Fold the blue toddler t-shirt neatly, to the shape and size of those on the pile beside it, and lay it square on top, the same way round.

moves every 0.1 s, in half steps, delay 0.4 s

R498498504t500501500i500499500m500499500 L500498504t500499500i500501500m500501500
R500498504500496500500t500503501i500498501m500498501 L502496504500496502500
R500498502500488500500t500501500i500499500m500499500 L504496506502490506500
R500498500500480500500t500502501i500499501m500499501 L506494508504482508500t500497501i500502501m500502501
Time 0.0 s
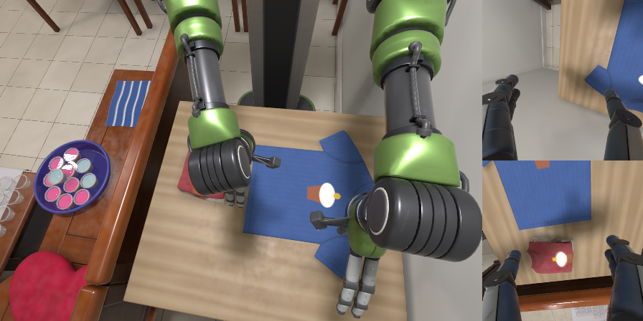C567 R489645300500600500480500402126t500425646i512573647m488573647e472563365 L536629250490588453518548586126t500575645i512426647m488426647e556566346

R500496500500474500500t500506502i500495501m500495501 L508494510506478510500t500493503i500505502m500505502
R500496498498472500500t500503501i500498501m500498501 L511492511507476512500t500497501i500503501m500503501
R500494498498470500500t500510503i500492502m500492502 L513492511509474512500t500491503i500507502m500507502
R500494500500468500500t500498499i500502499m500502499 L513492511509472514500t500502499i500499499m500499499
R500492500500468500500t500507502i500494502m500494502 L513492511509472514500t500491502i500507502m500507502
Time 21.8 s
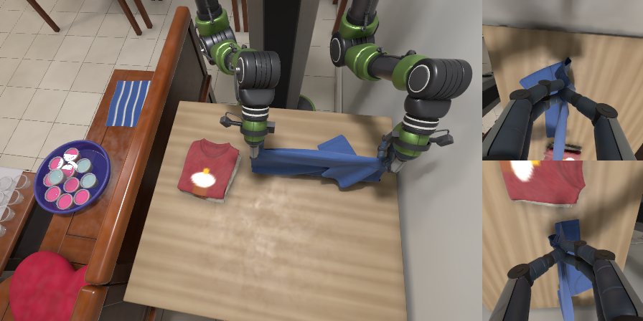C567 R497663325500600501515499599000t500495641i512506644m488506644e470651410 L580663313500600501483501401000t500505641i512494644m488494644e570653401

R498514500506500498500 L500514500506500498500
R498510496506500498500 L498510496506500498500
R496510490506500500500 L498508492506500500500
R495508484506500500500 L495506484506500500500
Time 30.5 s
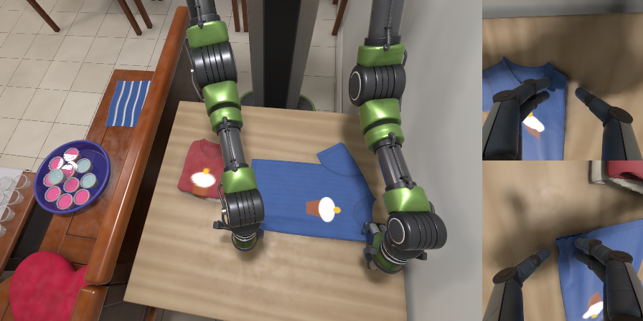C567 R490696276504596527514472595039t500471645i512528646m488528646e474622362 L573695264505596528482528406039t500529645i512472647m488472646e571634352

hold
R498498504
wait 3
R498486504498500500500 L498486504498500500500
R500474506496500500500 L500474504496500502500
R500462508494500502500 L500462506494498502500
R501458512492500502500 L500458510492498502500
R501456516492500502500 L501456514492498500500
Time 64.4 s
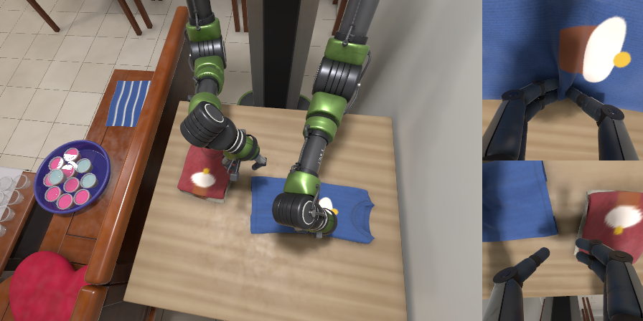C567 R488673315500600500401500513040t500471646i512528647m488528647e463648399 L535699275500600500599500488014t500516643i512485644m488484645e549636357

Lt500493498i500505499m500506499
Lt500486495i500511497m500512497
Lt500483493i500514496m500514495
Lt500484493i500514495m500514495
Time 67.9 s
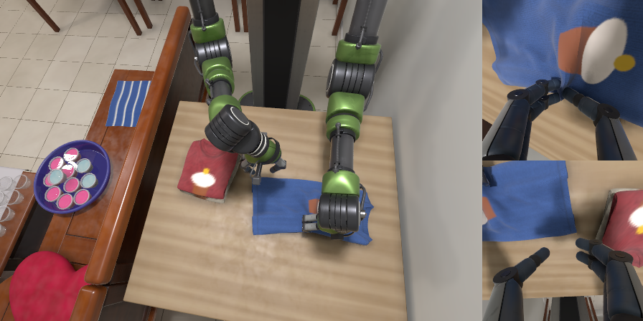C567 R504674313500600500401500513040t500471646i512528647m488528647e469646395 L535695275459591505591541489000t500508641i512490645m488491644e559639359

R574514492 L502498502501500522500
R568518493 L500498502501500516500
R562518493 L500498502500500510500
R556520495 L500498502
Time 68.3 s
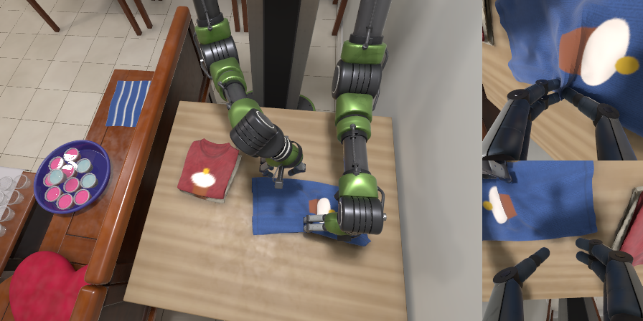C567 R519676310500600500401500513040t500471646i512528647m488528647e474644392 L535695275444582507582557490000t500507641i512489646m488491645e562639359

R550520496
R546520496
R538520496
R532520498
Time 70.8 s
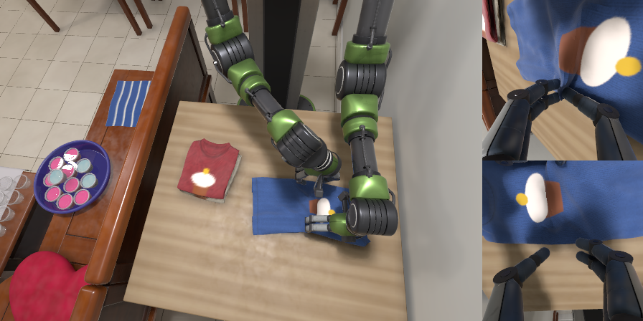C567 R539686308500600500401500513040t500471646i512528647m488528647e482640387 L536695275439579507578561491000t500507641i512489646m488491645e564639359

R498532500
R498530500
R498526500
R498522500
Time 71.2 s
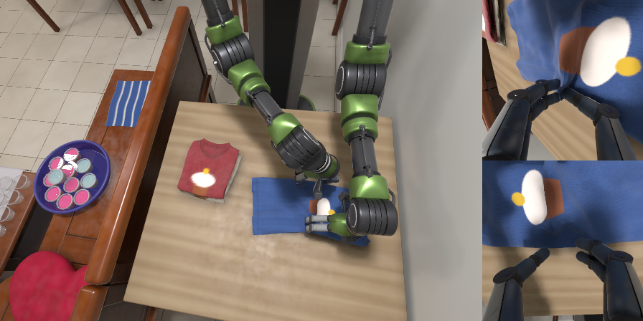C567 R539691307500600500401500513040t500471646i512528647m488528647e482640387 L536695275439579507578561491000t500507641i512489646m488491645e564639359

R500520500
R500516500
R500512502
R498510502
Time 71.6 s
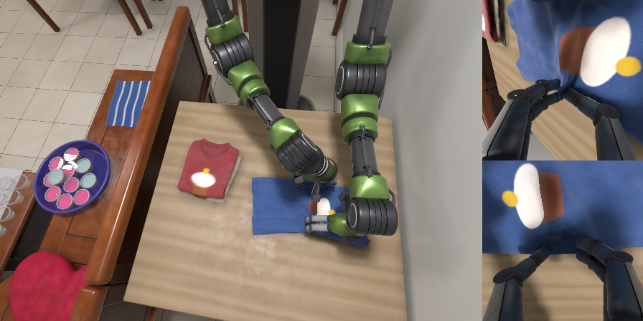C567 R539696307500600500401500513040t500471646i512528647m488528647e482640387 L536695275439579507578561491000t500507641i512489646m488491645e564639359

R498508502t500499500
R498508502
R498508502
Rt500499500
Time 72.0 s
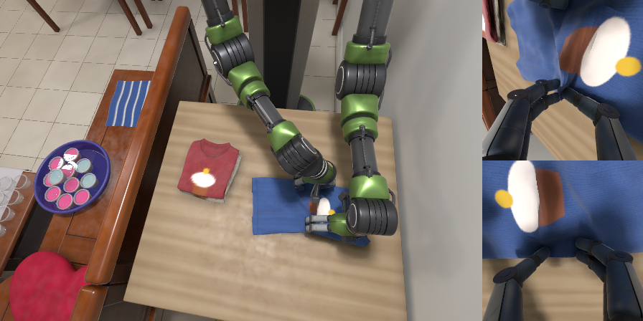C567 R539698307500600500401500513039t500472646i512528646m488528647e483639387 L536695275439579507578561491000t500507641i512489646m488491645e564639359

hold
hold
Rt500503500i500498500m500498500
Rt500510498i500493499m500492499
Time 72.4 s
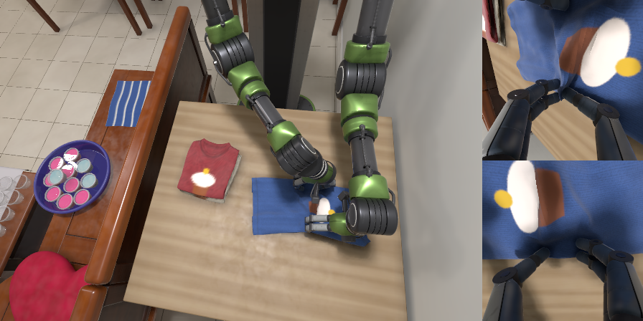C567 R539699307500600500401500513040t500471645i512528646m488528646e483639387 L536695275439579507578561490000t500507641i512489646m488491645e564639359

Rt500517495i500488497m500487497
Rt500516495i500487497m500486497
Rt500512496i500489498m500489497
Rt500503500i500495500m500495500
Rt500499502i500499501m500499501
Rt500494503i500503502m500503502
Rt500492504i500504503m500505502
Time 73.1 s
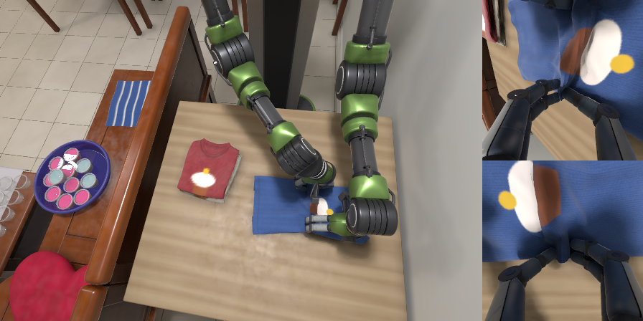C567 R539699307500600500401500513009t500489640i512515643m488515644e483639387 L536695275439579507578561491000t500507641i512489646m488491645e564639359

Rt500492503i500505502m500506502
Rt500497502i500503502m500502502
Rt500503499i500499500m500498500
Rt500507498i500496499m500494499
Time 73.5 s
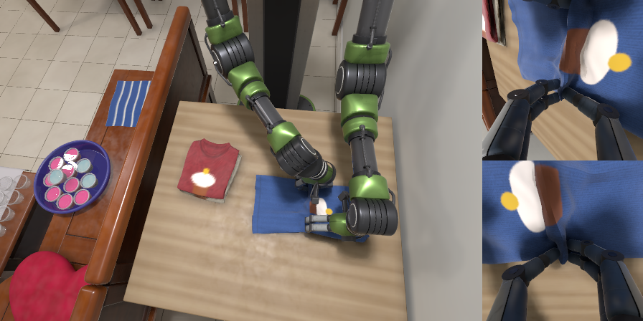C567 R539699307500600500401500513013t500485643i512515644m488515645e483639387 L536695275439579507578561491000t500507641i512489646m488491645e564639359

Rt500508497i500495499m500494498
Rt500511496i500491498m500490497
Rt500511496i500491498m500490497
Rt500516492i500486495m500486494
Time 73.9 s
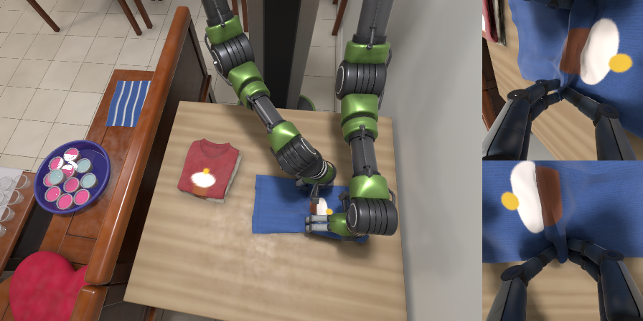C567 R539699307500600500401500513012t500486643i512515645m488515645e483639387 L536695275439579507578561491000t500507641i512489646m488491645e564639359

Rt500515493i500487495
Rt500519490i500484493m500483493
Ri500484493
Ri500483493
Rt500519489m500482492
Rt500520489
hold
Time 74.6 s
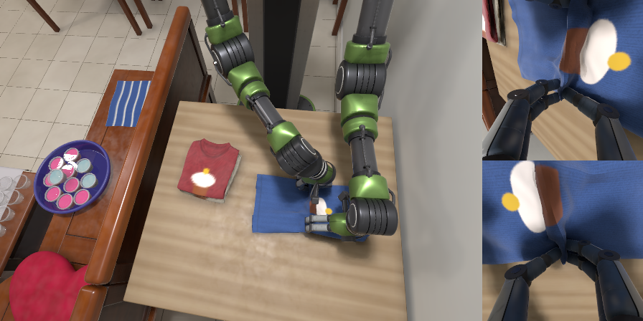C567 R539699307500600500401500513002t500491642i512511644m488511644e483639387 L536695275439579507578561491000t500507641i512489646m488491645e564639359

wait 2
R500498504 L498496502
R500494504498498500500 L498492502502500502500
R500488504496498502500 L498488502
R500482504 L500484500
R500478504496500502500 L500482500500502502500
R498474504496500502500 L500480500500502502500
R498474504494500502500 L498480502
R498472506494500502500 L498480502502500502500
R500472504494500502500 L498480502502500502500
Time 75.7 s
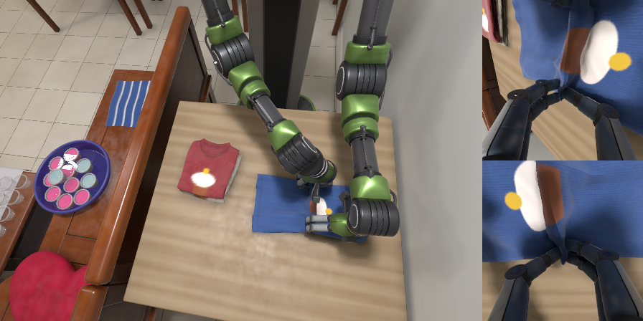C567 R539697307499600498401499512002t500491642i512510644m488510644e483640388 L536693275438578508578562491000t500507641i512489646m488491645e564639358

R500470504494500502500 L500480500
R500470504494500502500 L500480500502502502500
R500472504 L500480502
R500474504494500502500 L500480502502502504500
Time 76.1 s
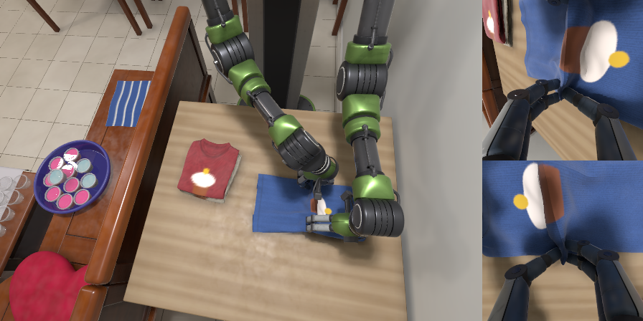C567 R539693307498600495401499512002t500491642i512510644m488510644e482641389 L535690275438578509577563491000t500507641i512489646m488491645e564638357

R500474504 L498480502
R500476504494500502500 L498482500
R498476504 L498482500
R498480504496500502500 L498484500500502502500
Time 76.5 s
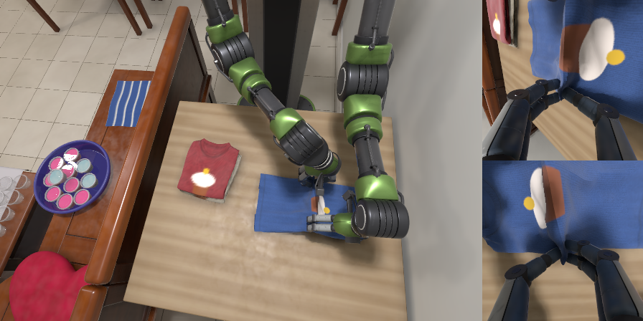C567 R539689307497600492401498512002t500491642i512510644m488510644e483641390 L536687275437577510576564491000t500507641i512489646m488491645e564638357

R498482504 L500486500
R500488504 L500490502
R500492502498500500500
hold
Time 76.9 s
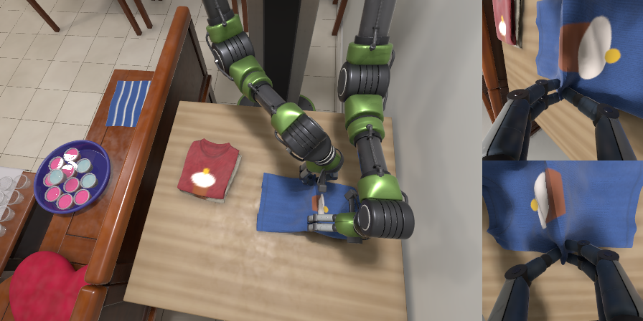C567 R539685308496599490401497512002t500491642i512510644m488510644e483641391 L536684274436576511575565491000t500507641i512489646m488491645e565637356

hold
hold
hold
R498496502 L498496502
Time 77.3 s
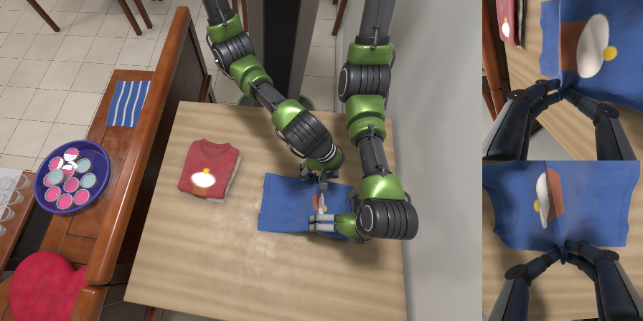C567 R539683308495599488401497512002t500491642i512510644m488510644e483642391 L536683274435575512575566491000t500507641i512489646m488491645e565637356

R498486502e500488498 L498486502e500484496
R498472502e500472498 L498472502e500470496
R498454502e500456498 L498454502e500454496
R498438504e500448498 L498438502e500446496
R498432504e502444496 L498432504e500442494
R498434504e502442496 L498434502e500442494
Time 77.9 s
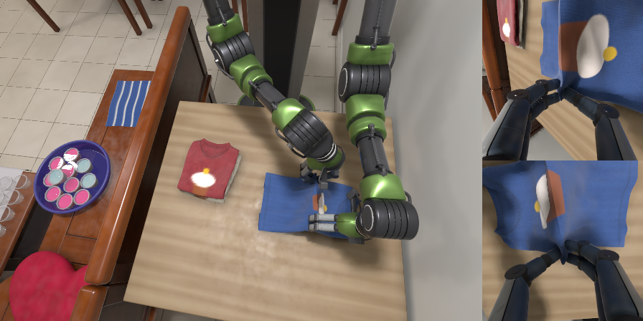C567 R539681308495599488401497512002t500491642i512510644m488510644e483640391 L536681274435575512575566491000t500507641i512489646m488491645e565635356

R500442502e502442496 L498440502e500442496
R500444502e500444498 L498444502e500442496
R500446502e500444498 L500446502e500442496
R498444502e500444498 L500444502e500442496
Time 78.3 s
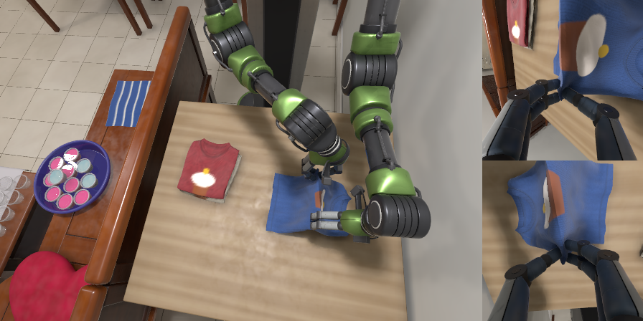C567 R539670308495599488401497512002t500491642i512510644m488510644e483632391 L536670274435575512575566491000t500507641i512489646m488491645e565627355

R498444502e500444498 L500442502e500442496
R498442502e500444498 L498442502e500442496
R498444502e500444498 L498442502e500442496
R498448502e500444498 L498448502e500442496
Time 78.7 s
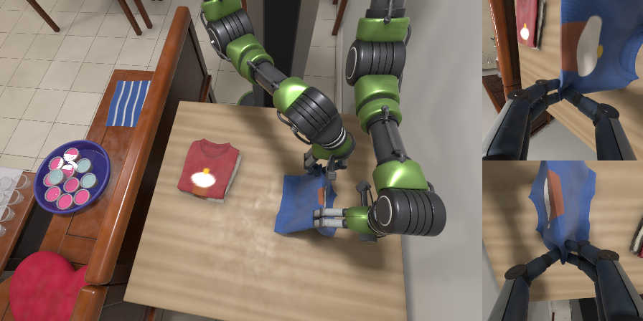C567 R539662308495599488401497512002t500491642i512510644m488510644e483622391 L536663274435575512575566491000t500507641i512489646m488491645e565618355

R498460502e498448500 L498460504e500446498
R498476504 L498476504
hold
hold
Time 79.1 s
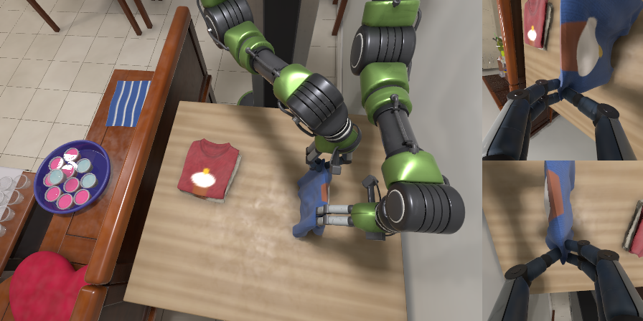C567 R539653308495599488401497512002t500491642i512510644m488510644e483613391 L536652274435575512575566491000t500507641i512489646m488491645e565609355

hold
hold
hold
hold
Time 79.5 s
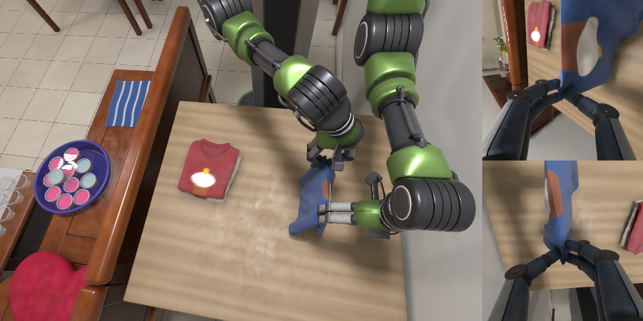C567 R539651308495599488401497512002t500491642i512510644m488510644e483609391 L536651274435575512575566491000t500507641i512489646m488491645e565605356

hold
hold
hold
hold
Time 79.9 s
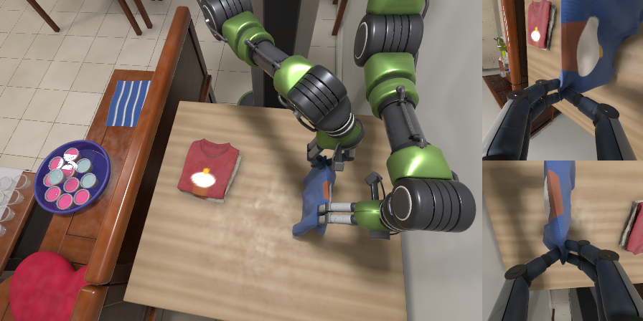C567 R539651308495599488401497512002t500491642i512510644m488510644e483609391 L536651274435575512575566491000t500507641i512489646m488491645e565605356

hold
hold
hold
hold
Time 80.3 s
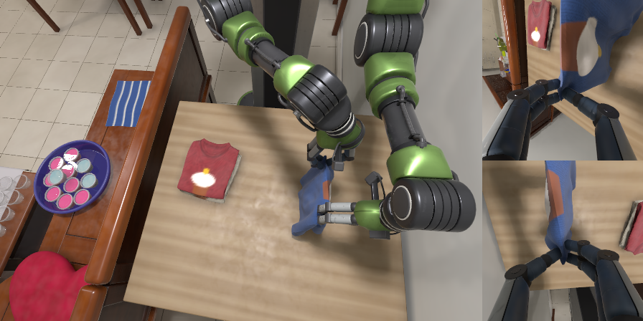C567 R539651308495599488401497512002t500491642i512510644m488510644e483609391 L536651274435575512575566491000t500507641i512489646m488491645e565605356

hold
hold
hold
hold
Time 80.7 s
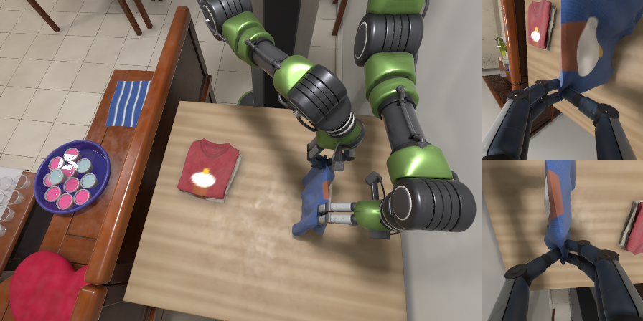C567 R539651308495599488401497512002t500491642i512510644m488510644e483609391 L536651274435575512575566491000t500507641i512489646m488491645e565605356

hold
hold
hold
hold
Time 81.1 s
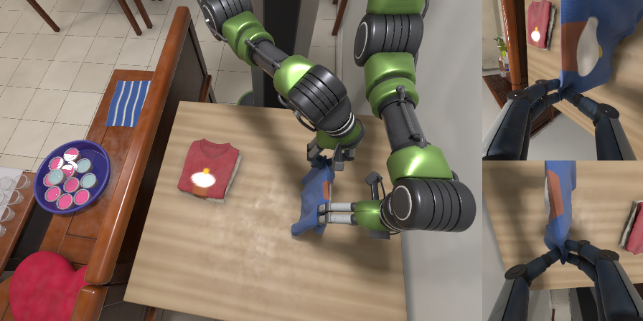C567 R539651308495599488401497512002t500491642i512510644m488510644e483609391 L536651274435575512575566491000t500507641i512489646m488491645e565605356

hold
hold
hold
hold
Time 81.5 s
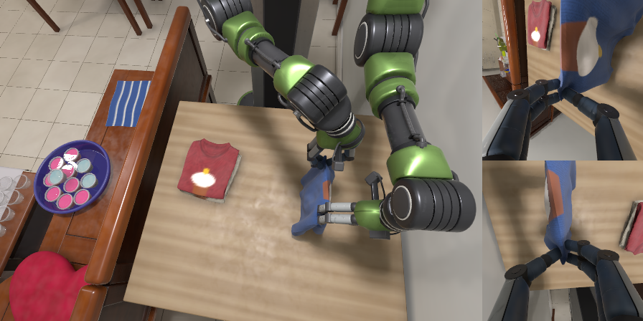C567 R539651308495599488401497512002t500491642i512510644m488510644e483609391 L536651274435575512575566491000t500507641i512489646m488491645e565605356

hold
hold
hold
hold
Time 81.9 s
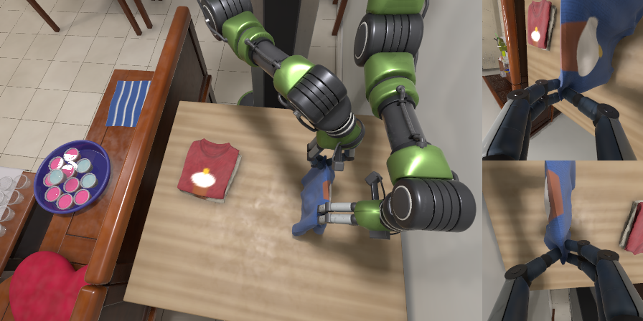C567 R539651308495599488401497512002t500491642i512510644m488510644e483609391 L536651274435575512575566491000t500507641i512489646m488491645e565605356

R496492504498498502500 L498492504502498502500
R492488506496496504500 L496488506502496504500
R488482509494494504500 L494482508502496504500
R485482511494494506500 L495480510502496506500
R485478513492492506500 L493478510504496506500
R483480515492492508500 L493478512504494508500
R481480515493490510500 L491480512504494508500
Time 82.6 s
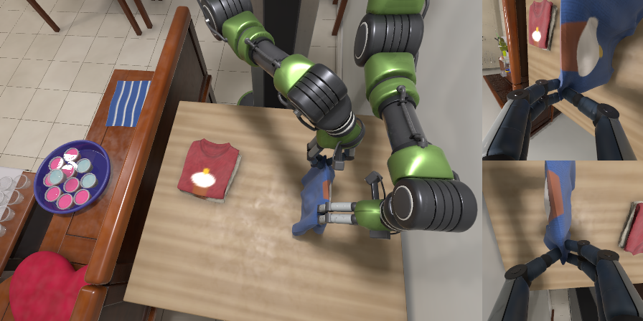C567 R538649308494599487401495511002t500491642i512510644m488510644e483610392 L535649275434574511574567493000t500507641i512489646m488491645e565605356

R477480517495488510500 L491480514504494508500
R475480517495488512500 L489482517504492508500
R473482519495486512500 L489484519504490508500
R471486519495486514500 L485484521502490508500
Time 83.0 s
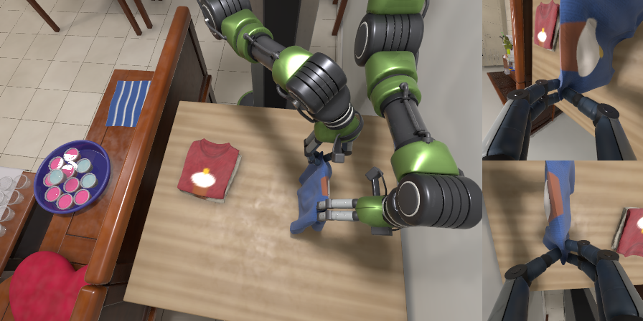C567 R536647310491598483401492507002t500491642i512510644m488510644e482611394 L534647276432572511572569496000t500507641i512489646m488491645e565605357

R467486522497484516500 L485486523502490510500
R463486524497482516500 L481486525502488510500
R461486526497482518500 L481488527505486512500
R457488528495482518500i500483492 L479488529504486510500
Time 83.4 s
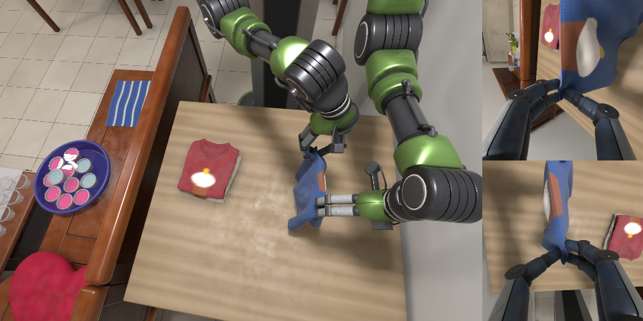C567 R532644312486597479401486500002t500491642i512511644m488510645e481612396 L533644278428569509569572501000t500507641i512489646m488491645e566607359

R455490530495480520500 L478488531502486510500
R453492530495480520500 L476492533502484508500
R453494530495478520500 L474494535502484508500
R451496530495480520500 L474496537502484506500i500520490
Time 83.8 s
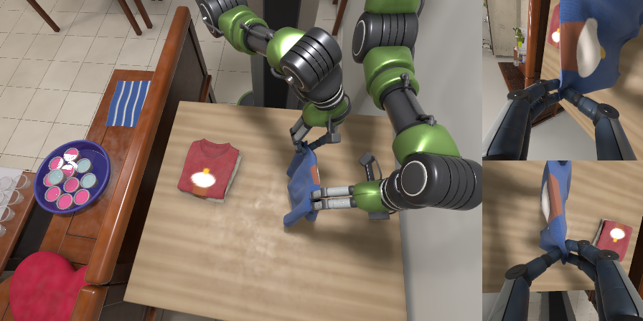C567 R525642316478594474404475490002t500492642i512511645m488510645e479613399 L530642282423564505564576507000t500507641i512489646m488491645e566609363

R451498530497480520500 L474498539502484504500
R452500532497480520500 L474498539502484504500
R452500534495480518500 L474498541502484504500
R452500534493480518500 L472498541502484504500
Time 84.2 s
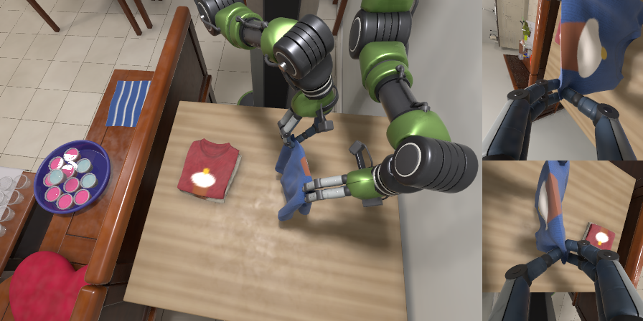C567 R519641320472591469408465481002t500492641i512511645m488511645e477616404 L526641287421561499560579513000t500507641i512489646m488491645e566613370

R450500537493480518500 L472498543502484502500
R448500537495478516500m500481491 L470498544502482502500
R448500537495478514500 L470498546502482502500
R448500535495478514500 L470498546502480502500
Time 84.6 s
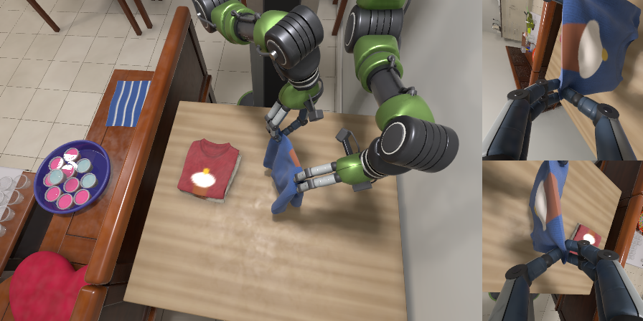C567 R511641324467587463415455472001t500492641i512511645m488511645e473618410 L522640292420559492557580519000t500507641i512489646m488491645e565616378

R448500535495478514500 L470498548502480502500
R446498533495478512500 L470500548502480500500
R448498535495478512500 L470500548502480500500
R446498535495480510500 L470498548502480500500
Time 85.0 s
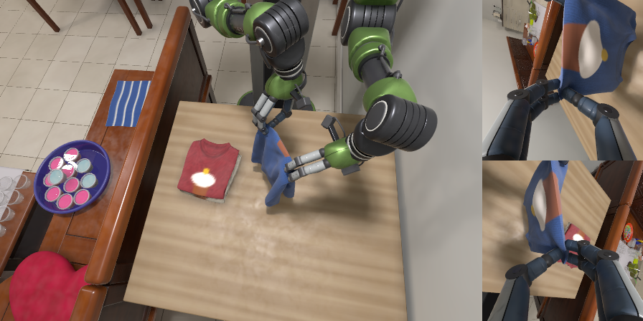C567 R501641330464582455425446462001t500492641i512511645m488511645e468620418 L517640300421559484554580527000t500507641i512489646m488491645e565618386

R448500533495480510500 L468498548502480500500
R448500533495480510500 L468498550504480500500
R447500531495478510500 L468500550504480500500
R447500531497478510500 L468498548504478498500
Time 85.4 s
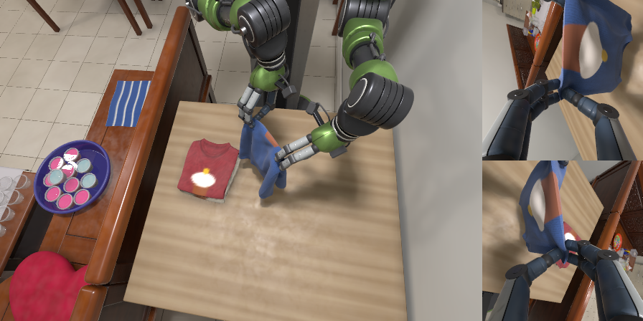C567 R494641335465578449432441456001t500492641i512511645m488511645e463621426 L512641306423559476551579533000t500507641i512489646m488491645e565620395

R449500531496478508500 L468498548504478498500m500518491
R449500531496480506500 L468498548502478498500
R451500530496480506500 L468498548502480500500
R451500528496480506500 L470498548502480500500
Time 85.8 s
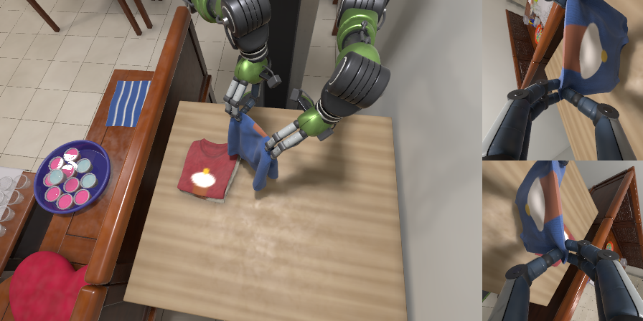C567 R485641339467575442441436450001t500492641i512511645m488511645e458621436 L507641314426560469547579540000t500507641i512489646m488491645e566621402

R453498528496480504500 L470498548504480498500
R453500526498480504500 L470500546504480498500
R455498526498480502500 L470500546504480498500
R455500524498482502500 L470500544502480500500
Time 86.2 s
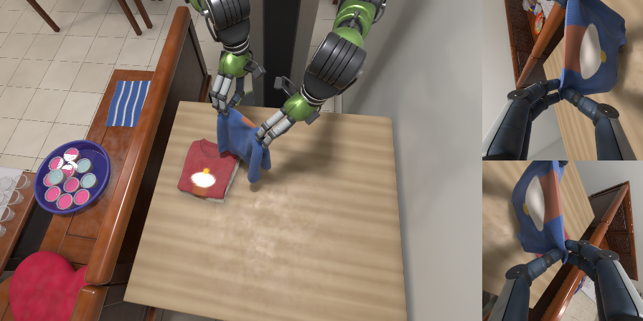C567 R477641344472573437450433445001t500492641i512510645m488510645e455620446 L502640321432561461542577547000t500507641i512489646m488491645e569621408

R457498524498482502500 L470498544502480500500
R459500524498482504500 L470498542502482500500
R461500522498482504500 L472498541504482498500
R463500520498484502500 L474500539504484498500
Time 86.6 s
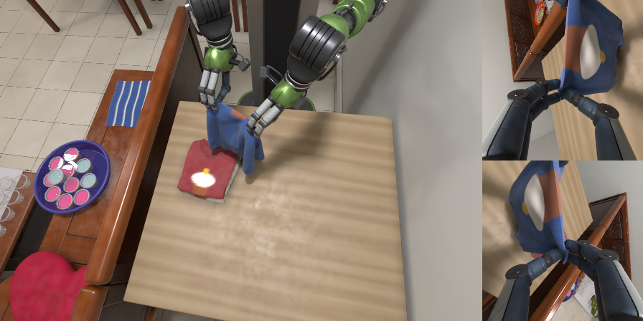C567 R468641348479571433459432440001t500492641i512510645m488510645e455618454 L496641329438563453537576554000t500507641i512489646m488491645e571621412

R463500520498484502500 L474500537504484498500
R465500518498486502500 L474500537504484500500
R467500518498486502500 L476500535504484500500
R469500518500486502500 L476500533502486500500
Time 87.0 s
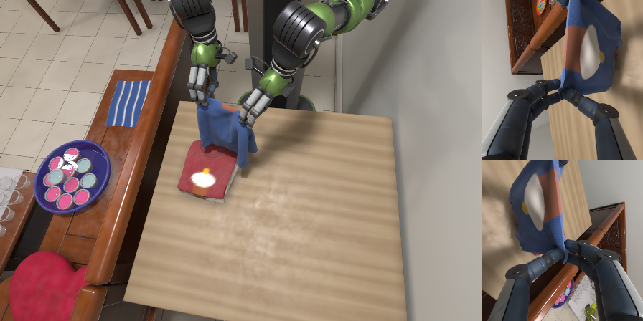C567 R462641351485570431466431437001t500492641i512510644m488510645e459616461 L492640335444565448532574559000t500507641i512490646m488492645e573621413

R471500517500486502500 L478500531502486500500
R473500515500488500500 L477500529502488500500
R475502515500488500500 L479500527504488500500t500481490
R477500513500490500500 L481500527504490500500
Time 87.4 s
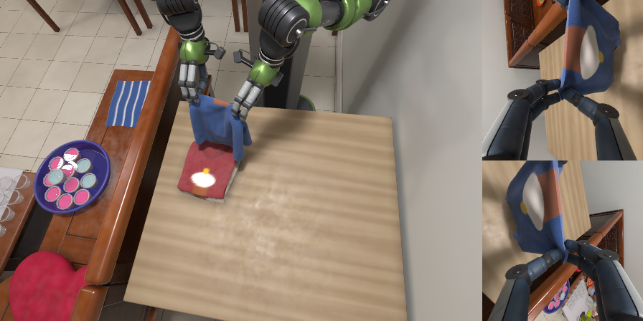C567 R457641354490570429471430435001t500492641i512510644m488510645e463615464 L488641340449566445527573563000t500507641i512490646m488492645e573621412

R477500513500490502500 L483500525504490500500
R481500511500490502500 L483500523502490500500t500481489
R483500511500490502500 L485500521502490500500
R484500509500492500500 L485500519502492500500
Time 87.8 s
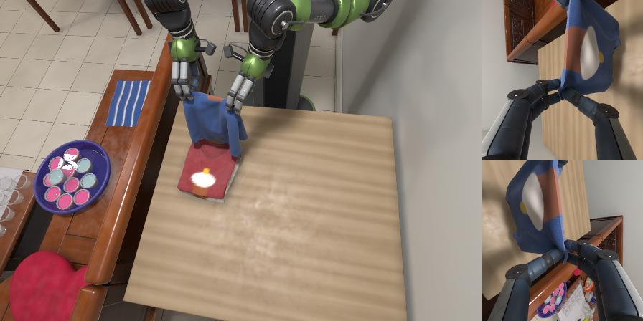C567 R452641356495570429476430433001t500492641i512510644m488510645e468614465 L484641345453567442523572565000t500507641i512490646m488492645e572621411

R484500509500494500500 L489498517502494500500
hold
hold
L500500502
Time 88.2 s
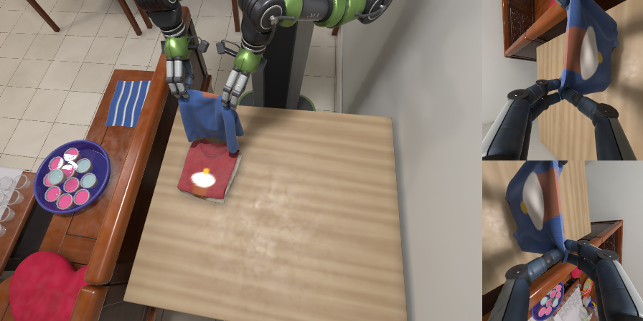C567 R449641358499570428481430432001t500492641i512510644m488510645e472614464 L481641348457568440519571568000t500507641i512490646m488492645e571621410

L500500502
hold
hold
hold
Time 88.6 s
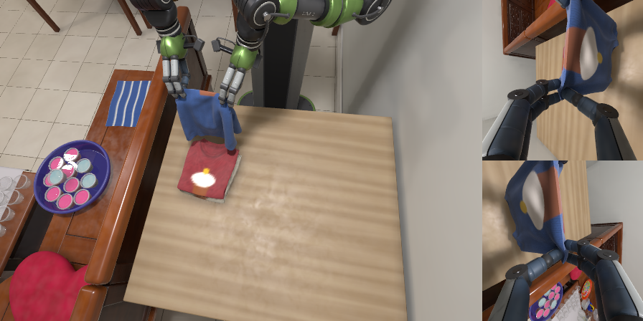C567 R447641358501570429481430431001t500492641i512510644m488510645e473614464 L480641350458569440518571568000t500507641i512490646m488492645e571621410

hold
R504498500
L504500502
R502500500498498500500
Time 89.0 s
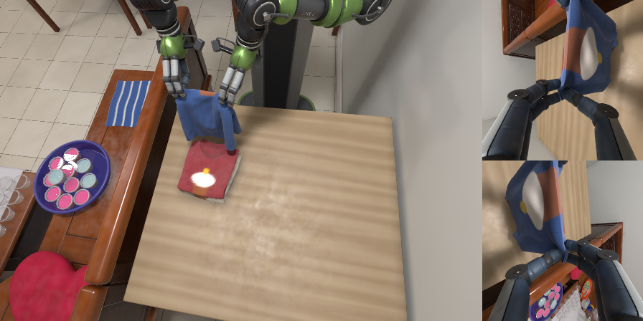C567 R447641358500570429481430431001t500492641i512510644m488510645e473614464 L480641350458569440518571568000t500507641i512490646m488492645e571621410

hold
R500500502
R502498502500500500500 L500498500
hold
hold
